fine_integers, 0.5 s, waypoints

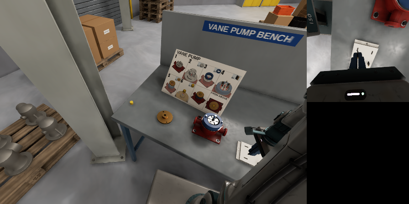R 357 -165 941, 0 0 -100, 99 15 0, 3. Base. Camera -1 176 1516, 64 22 -74, 32 -95 0
35710,-16486,94136,20425,23864,-82,271,0,0,0

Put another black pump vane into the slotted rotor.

38618,-11457,100200,7913,30409,-31,0,-5,3,-2
